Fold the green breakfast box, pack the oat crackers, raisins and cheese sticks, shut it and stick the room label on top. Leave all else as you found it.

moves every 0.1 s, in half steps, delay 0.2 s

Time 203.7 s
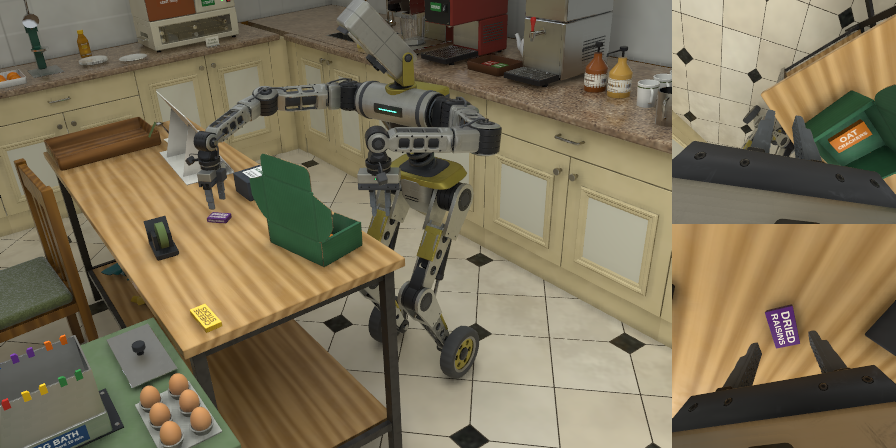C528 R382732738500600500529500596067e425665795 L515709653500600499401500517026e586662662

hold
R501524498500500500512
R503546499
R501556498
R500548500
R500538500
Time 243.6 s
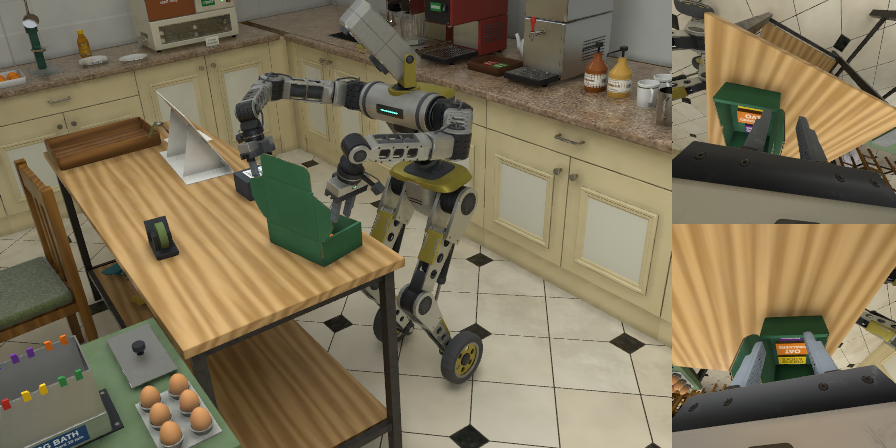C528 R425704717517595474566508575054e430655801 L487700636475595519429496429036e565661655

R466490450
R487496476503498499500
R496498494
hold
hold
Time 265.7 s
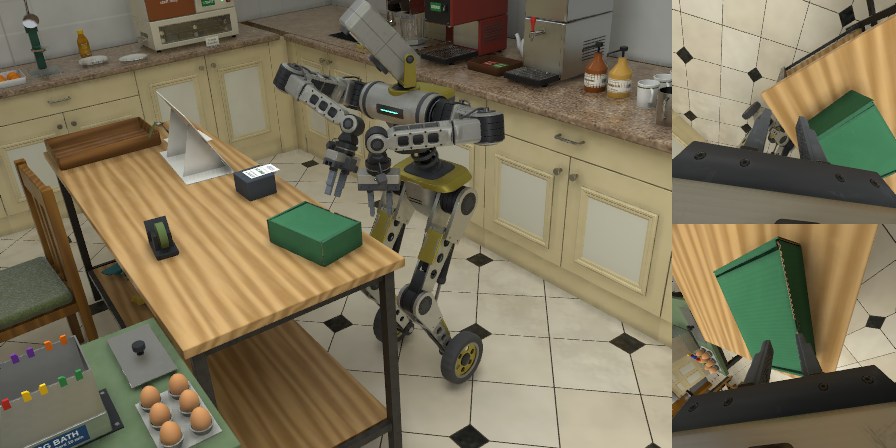C528 R479714700465587465561550561032e451640766 L514709652500600500402500517036e587653656

R496500503501502498500
R493502505500504496500
R488502507502508492500
R482504514503512488500
R478504518505516485500
R474506521504518482500
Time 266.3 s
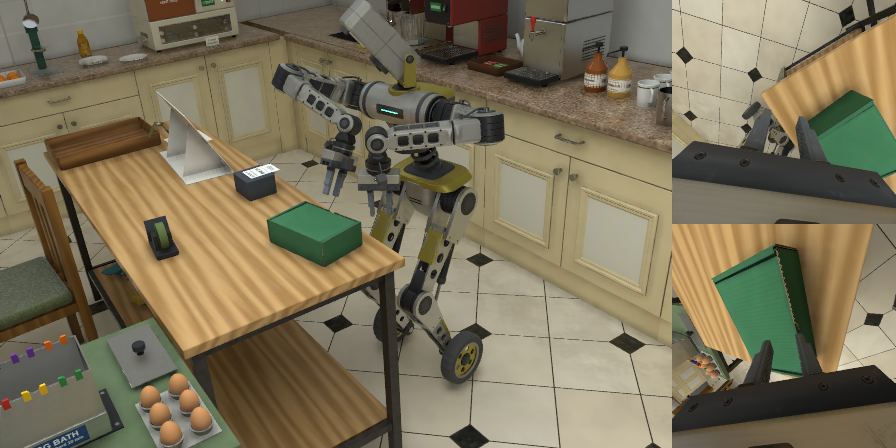C528 R476714702468589468567546558032e448641769 L514709652500600500402500517036e587653656

R470508525506522478500
R467508531508526475500
R466510534507528472500
R464510538506530470500
R463510544508532466500
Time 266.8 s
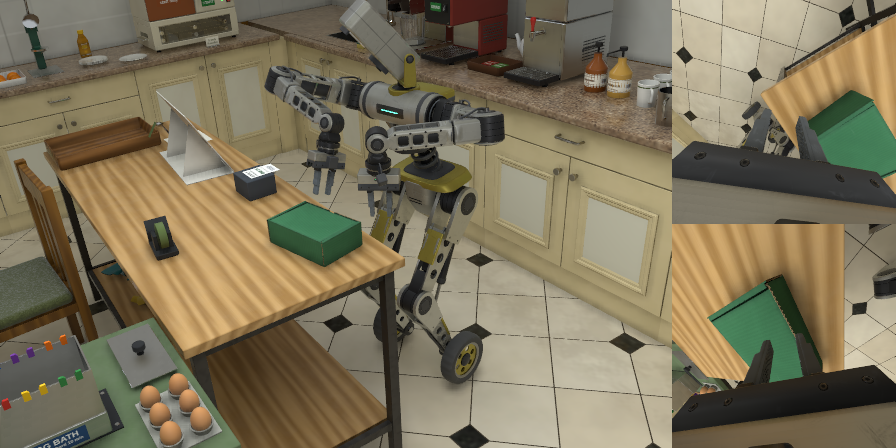C528 R469716709482596478586527544032e440645779 L514709652500600500402500517036e587653656

R461510548507534463500e462542570
R461510552506536461500
R462510555507540459500
R463508558506540456500
R464506560505542453500
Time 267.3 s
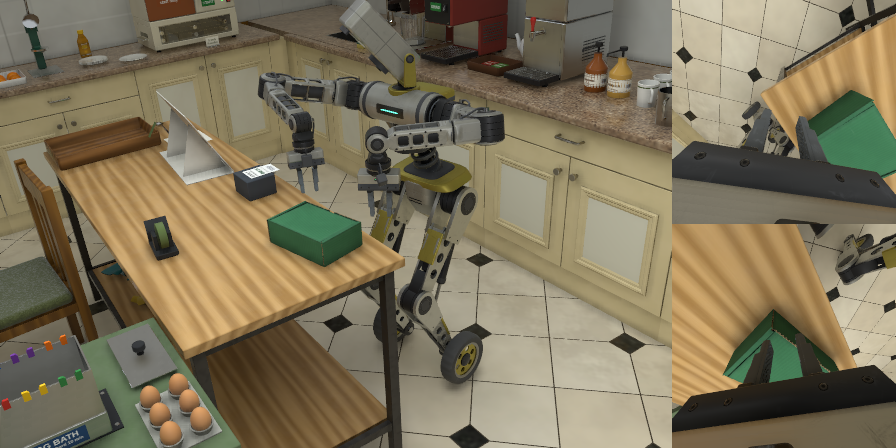C528 R459719723510598485599492513032e430655799 L514709652500600500402500517036e587653656

R462504564505544453500
R463500567502544454500
R462496568499546455500
R461494572499546455500
R460492574498548454500
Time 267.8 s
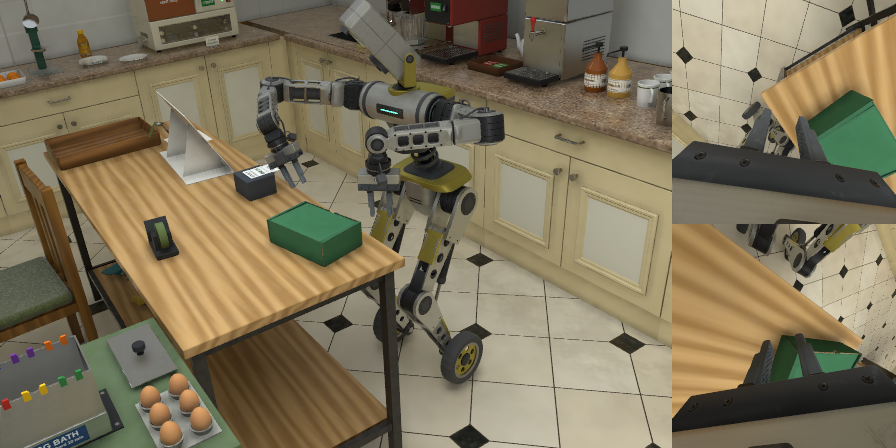C528 R448719742545585473581448471032e430665825 L514709652500600500402500517036e587653656

R459488576496548458500
R456484577494548462500
R457480579491548463500
R455478583491548464500
R456474586491548469500
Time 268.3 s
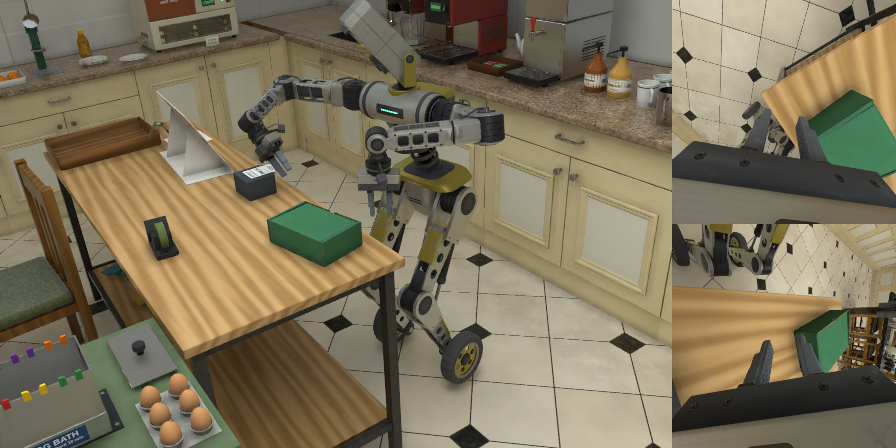C528 R439716761555565448542425449032e442671853 L514709652500600500402500517036e587653656

R457472588491548473500
R459470589490548475500e576488568 Le500502500
R462466588488546479500e577478557
R466464588489544481500e579478552
R469462587489542486500e576474541
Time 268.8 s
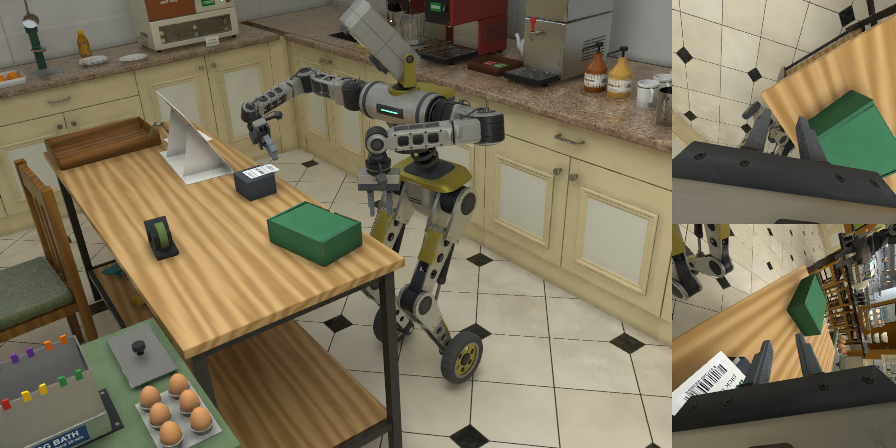C528 R428708784539547420498414449032e462669872 L514709653500600500402500517036e587653656

R472462586490540489500e573472533 Le499494502
R476460582491536491500e569472527
R480458577491534496500e567472521
R486462571493532497500e564470515
R488464565495528497500e557472510
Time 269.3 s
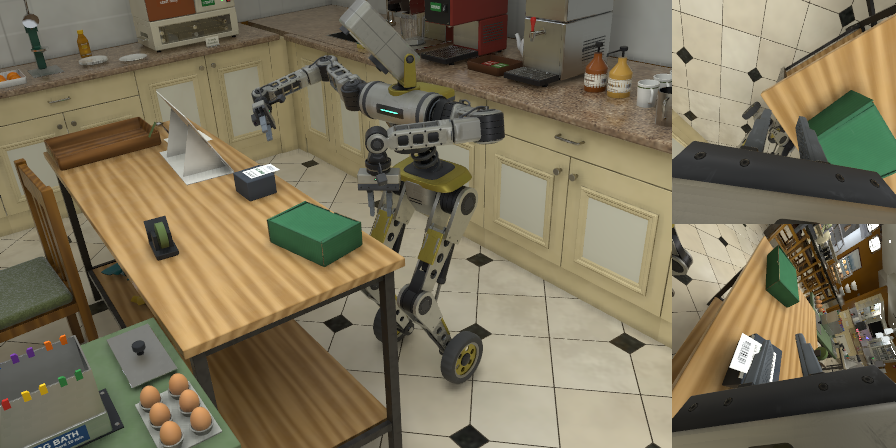C528 R421697807511536407474411463032e482661881 L514709652500600500402500517036e586652656

R492464558494524499500e550476506
R494466550494520499500e542482505
R497472543496518500500e537482502
R497478534497514501500e529484501
R499482524497510501500
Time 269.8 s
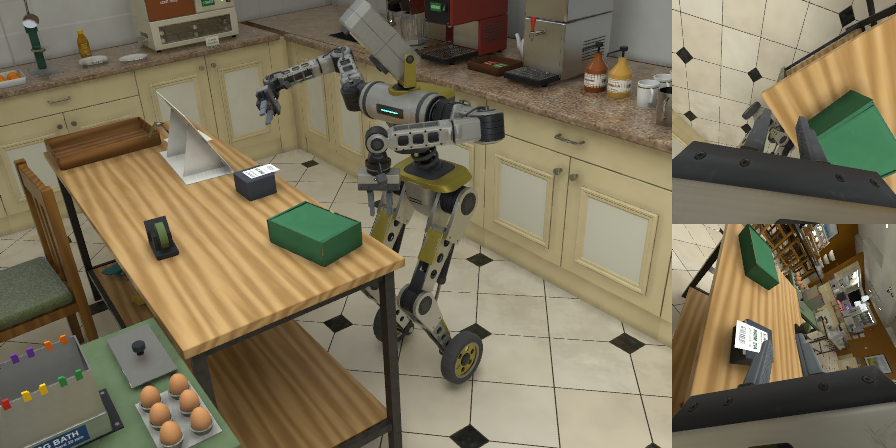C528 R419687823489531406465410475032e494655882 L514709652500600500402500517036e587652656

R498488517498508499500
R500494509
hold
R500500500
hold
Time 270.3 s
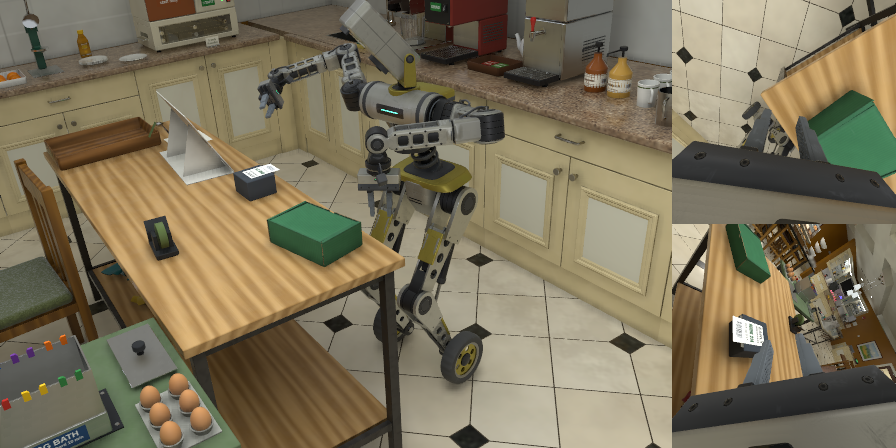C528 R419685826484530406464410477032e498654882 L514709652500600500402500517036e586652656

hold
R502532492
R501562485
R500572482499500502500
R501564485
R500544491
R500522496
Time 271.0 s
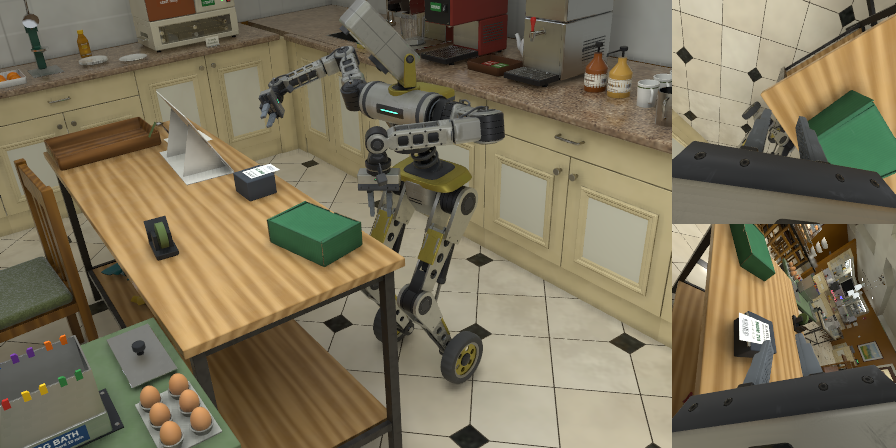C528 R419697823484529406465409478032e495658883 L514709652500600500402500517036e587652656

hold
hold
hold
hold
R501542485497500507500
R503584470491500514500
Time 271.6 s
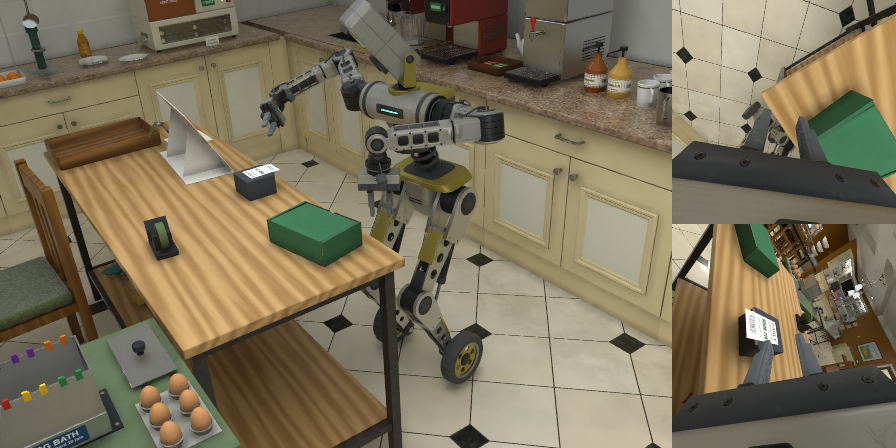C528 R419701822484530406465409477032e494659883 L514709652500600500402500517036e587652656

R502602463488498516500
R503596461489498517500
R504574455494500513500
R504546451497500507500
R504524455e487522496
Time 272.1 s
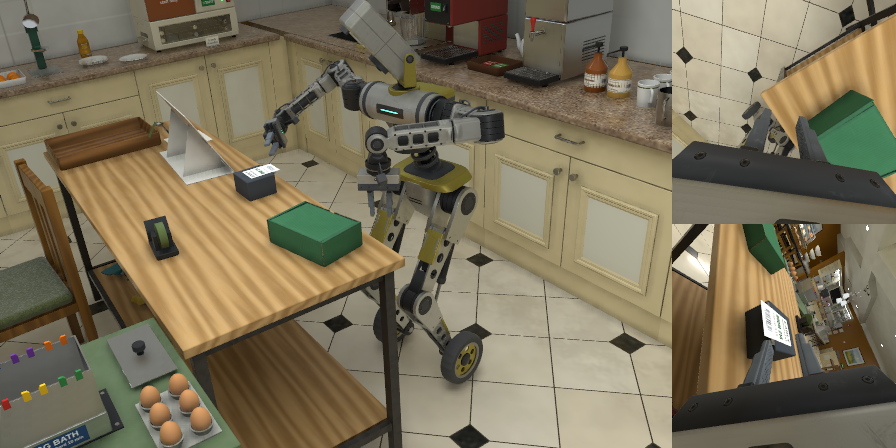C528 R420724812482519404478404485032e487673882 L514709653500600500402500517036e587652656

R503510461
R503502470
R502500477
R502500483
R501500489
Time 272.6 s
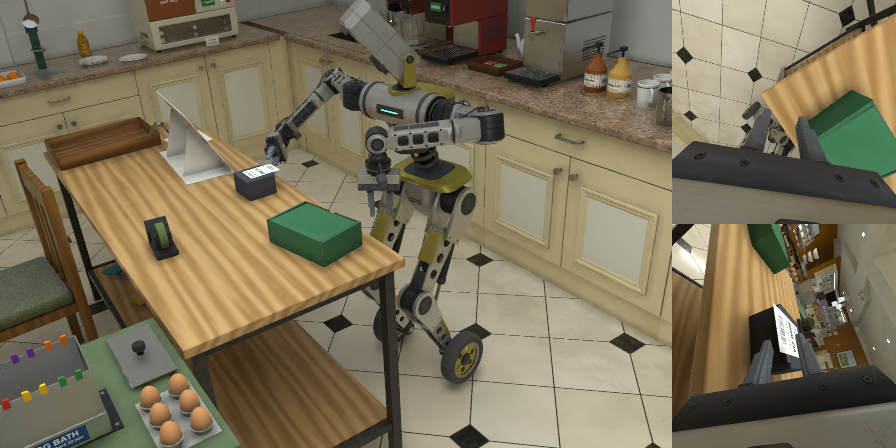C528 R420727803482518403479403486032e484676882 L514709652500600500402500517036e587652656

R500500496
hold
hold
R500500500500500500468
hold
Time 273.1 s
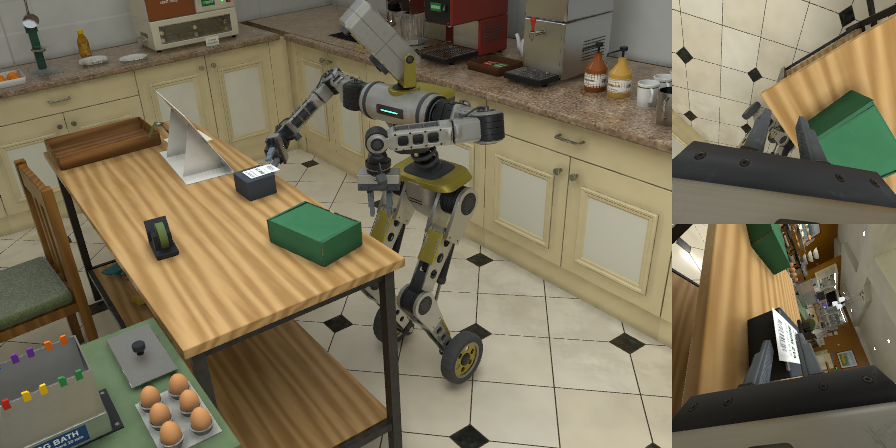C528 R420727801482518403479403486032e484677881 L514709652500600500402500517036e587652656

hold
hold
R500502500501500498500
R500494500506500492500
R500484500512500484500
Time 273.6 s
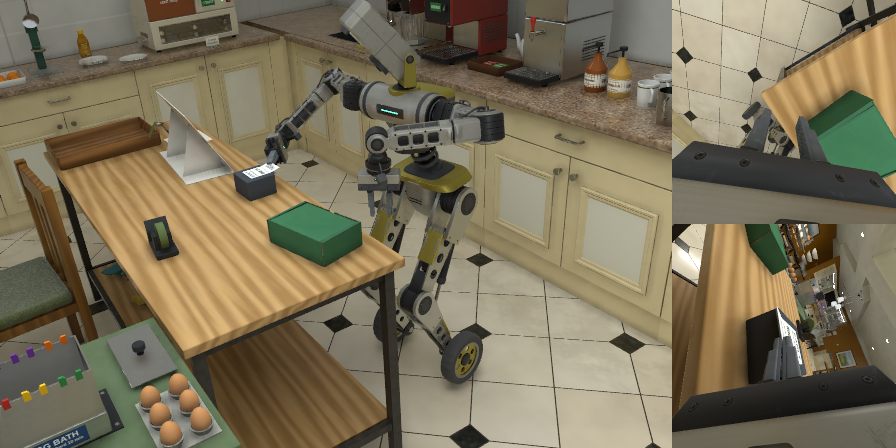C528 R420726801481518403479403486000e484677882 L514709652500600500402500517036e587652656

R499474497512500484500
R497468496509500486500
R495460497505500489500
R490454502506500492500
R491446518502500496500
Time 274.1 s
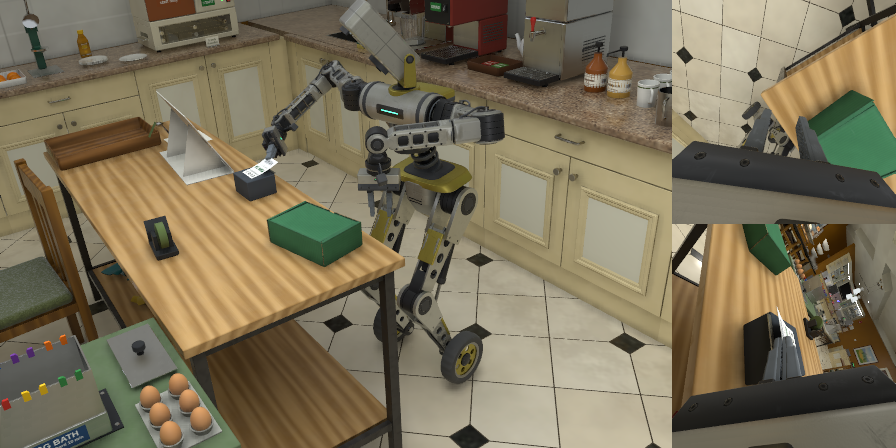C528 R420719801484528405467408478000e483668882 L514709652500600500402500517036e587652656

R492440539497500501500
R495436566496500505500
R503438572497500505500
R513460515e533492505
R520486441
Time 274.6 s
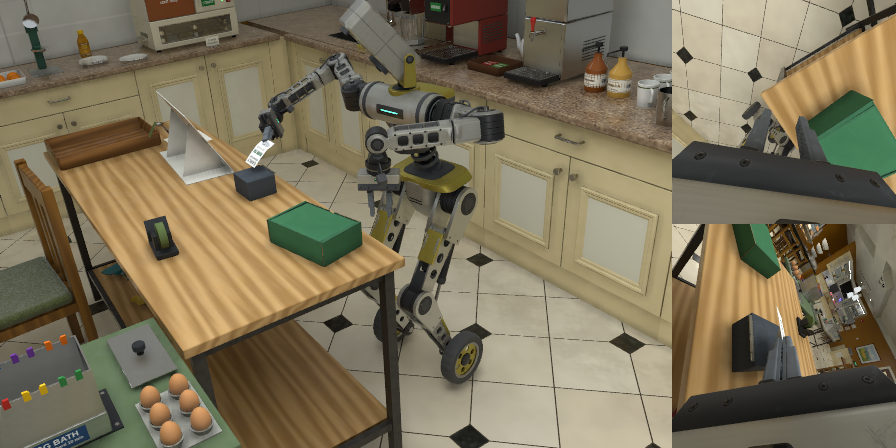C528 R419704813484528405467408478000e492661883 L514709653500600500402500517036e586652656

R515500401497504501500
R508504395497508501500
R500504394499512502500
R496506389499514502500
R495506382499514502500
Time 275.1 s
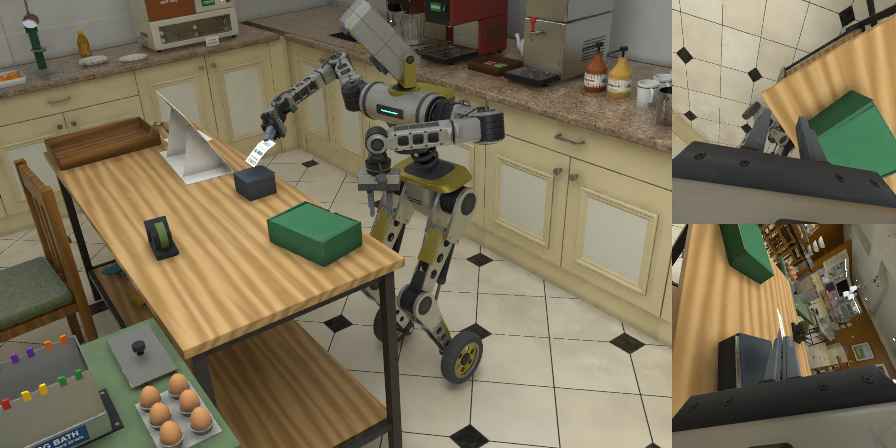C528 R421702788478527406467407481000e487662882 L514709652500600500402500517036e587652656

R498506379499514502500
R505504376499512502500
R514502374500508500500
R526500373500502500500
R539496374499498502500
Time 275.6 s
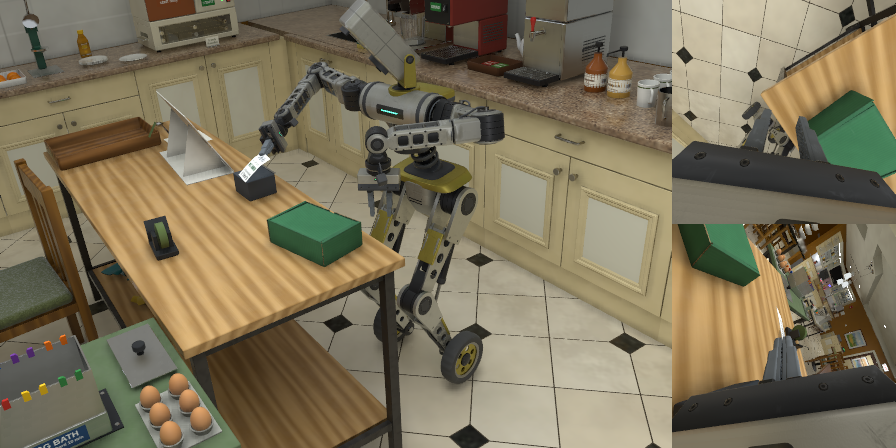C528 R422703755469526409466407485000e464670873 L514709652500600500402500517036e587652656

R550492378499492502500
R562490386499486502500
R573488395499482502500e426494400
R579484405499478502500
R584482414499476502500
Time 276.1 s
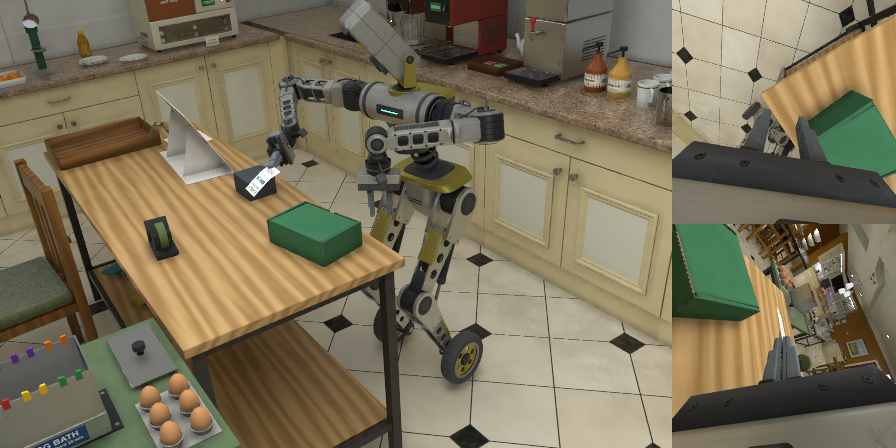C528 R437701725479525405470406482000e439672849 L514709652500600500402500517036e586652656

R586486424500476500500
R580484430500478500500
R573484431499478502500
R562488428499484502500e484486404
R548492428500488500500
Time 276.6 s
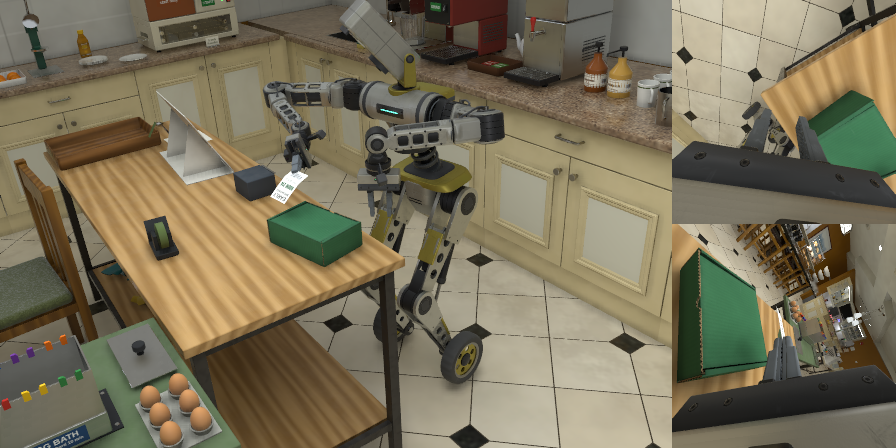C528 R456697706497525403474406477000e430670824 L514709652500600500402500517036e586652656

R531496450
R512498479
R502498496
hold
hold
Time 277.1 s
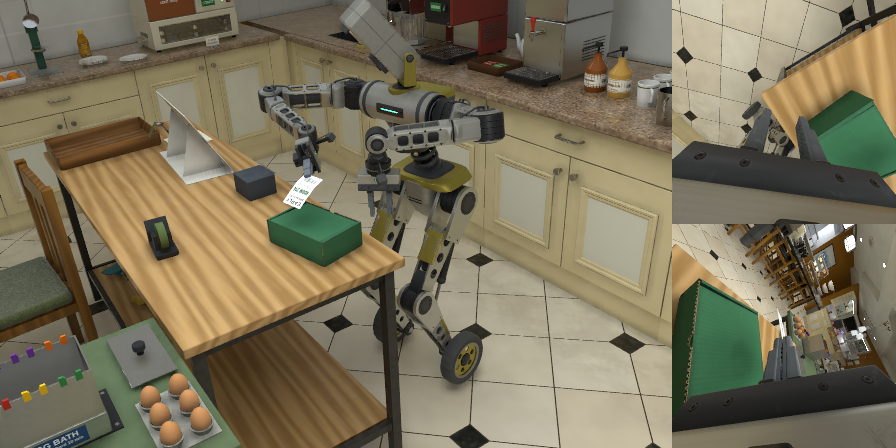C528 R463696695502525403476406475000e428668811 L514709653500600500402500517036e586651656

R498510499499498502500 L454494507496518503500
R498518499 L408486516492534503500
R496522500 L384484519489542504500
R498520499 L387484519491542505500
R501520498 L389484518491542505500
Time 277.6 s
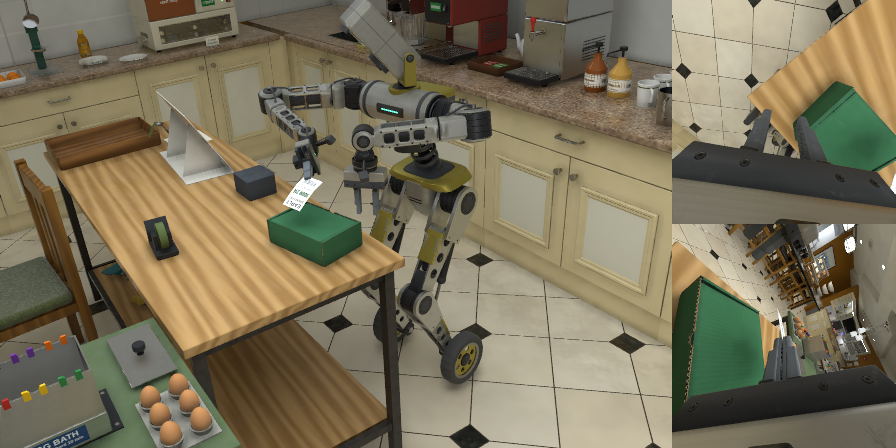C528 R462699695503524403477406476000e428671811 L499707655498600496407500537036e572649656

R498520499 L388486519490542506500
R498520499 L389488524490540506500
R498520499 L394494531493534505500
R499520497501498498500 L400502545495522502500
R498520499 L408512558
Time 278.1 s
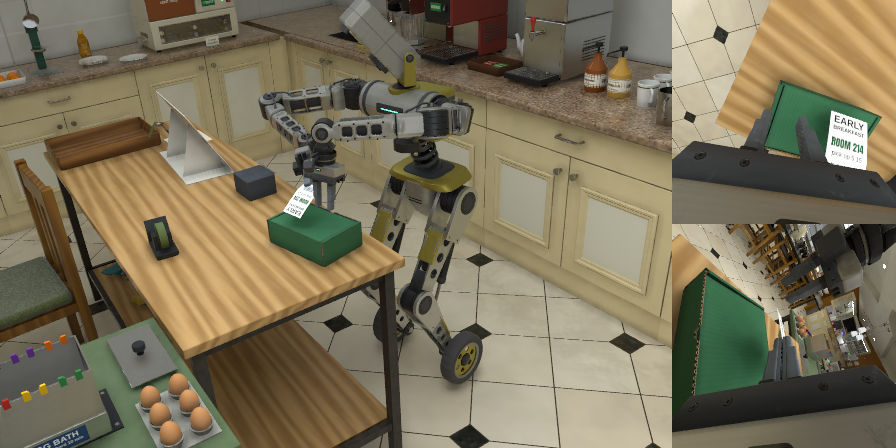C528 R462705695503524403477406475000e428676810 L467704663491599490427500569036e547649663

R500522500 L412518566e418508558
R500526500 L422524565
R500528500 L452534544
R501526503 L486548520
R505528504501500503500 L502554501501500503500
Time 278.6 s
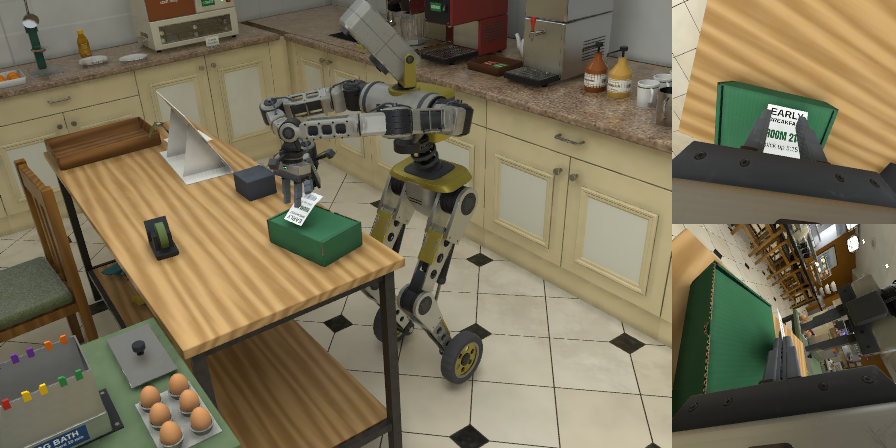C528 R462711695504525403476406475000e429681811 L449711677491599490429501570036e526652677

R506530505503500504500 L503552499
R507532508505500507500 L500546500
R508532511509500509500 L500540500
R506530510512500512500 L500532500
R505528507514500513500e498476477 L501524498
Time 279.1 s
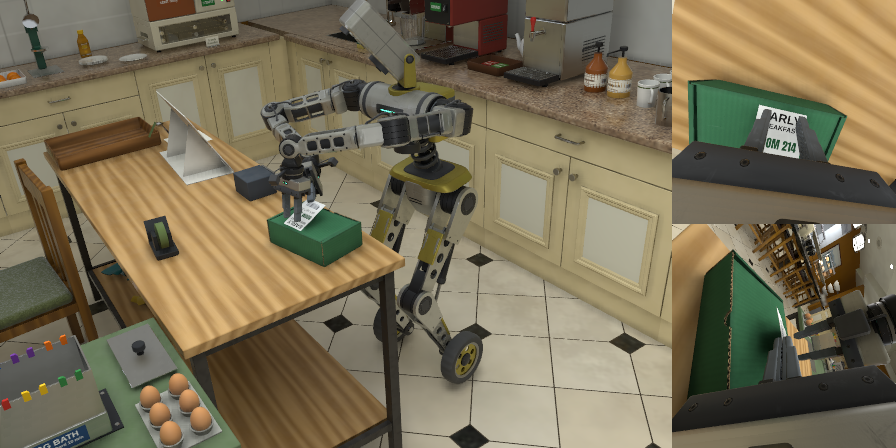C528 R464719696503529404481406471000e429684810 L450722678490599490429500570036e526659675

R505524504513500511500 L500516500
R504518502509500509500 L500512500
L500512500
hold
L501512498
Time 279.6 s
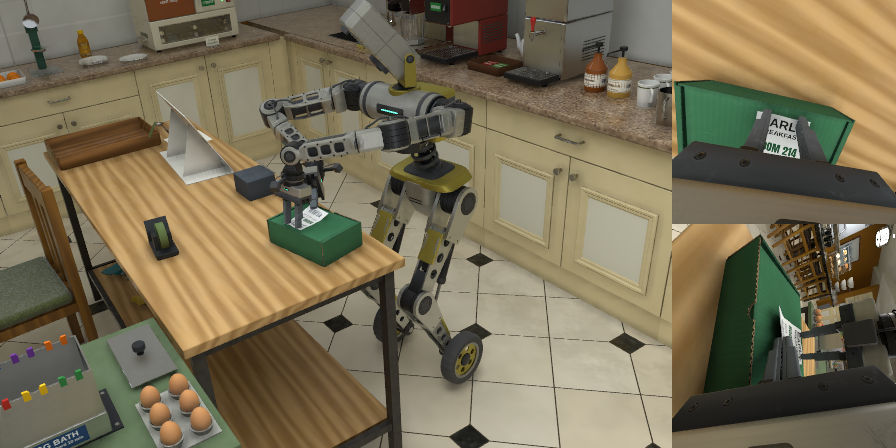C528 R465724697500537407489408463000e429680806 L450726678490599490429499570035e526660675

hold
L501510498
R499502502
R499500502502500501513
R500498500
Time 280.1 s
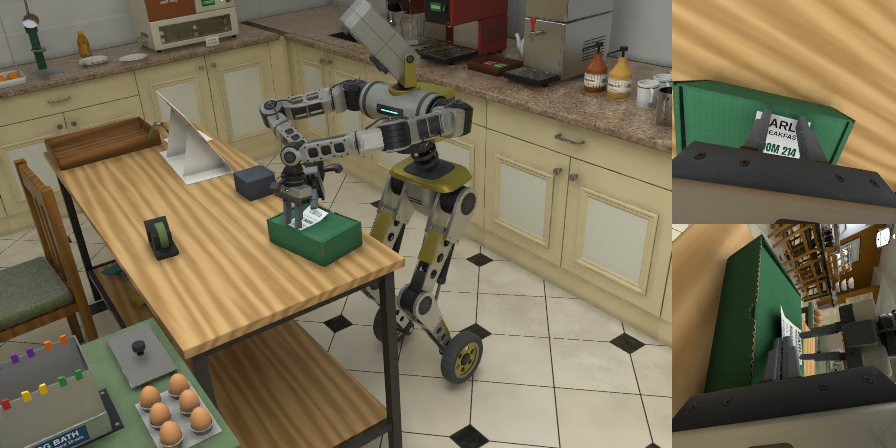C528 R465724697500537407489408464003e429680807 L450726678490599491429499570036e526661675

R499496502
R500494500
R499492502
R506490516
R520490532
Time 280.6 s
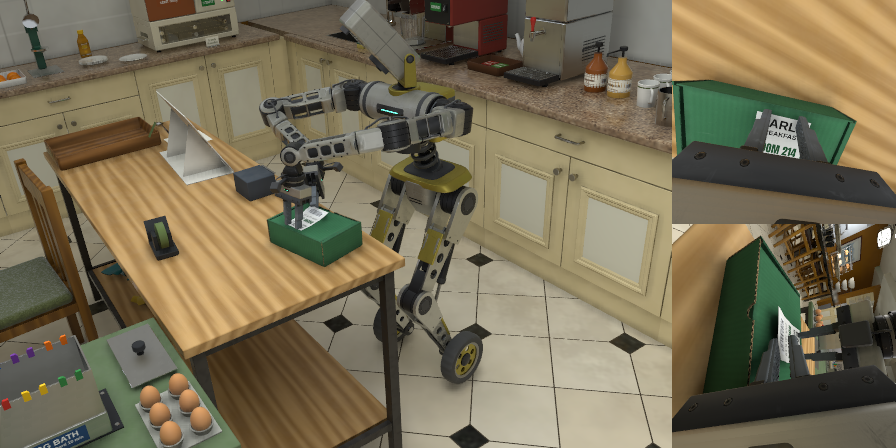C528 R465722698500537407489408463013e429679806 L450726678490599490429500570036e526661675

R560494542
R593504543e505526476
R571534528e509544473
R525564508e510552489
R496562494 L500506500
